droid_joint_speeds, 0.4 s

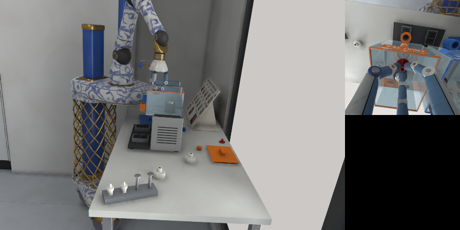R joints 16 12 -8 119 -1 47 -120, 403 -162 1027, 1 -5 -100, -12 99 -5, 9, tips 0 -12 146, 11 6 146, -10 5 146. Torso joints 582. Base. Camera 1056 -1322 1349, -41 86 -32, 89 45 9

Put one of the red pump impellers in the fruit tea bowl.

[-0.07, 0.28, -0.12, 0.12, 0.15, -0.36, -0.15, 1.00, 0.000, 0.000, 0.000, -0.004, -0.003, -0.004, 0.004, -0.001, -0.001, 0.000, 0.000, 0.000, 0.000]
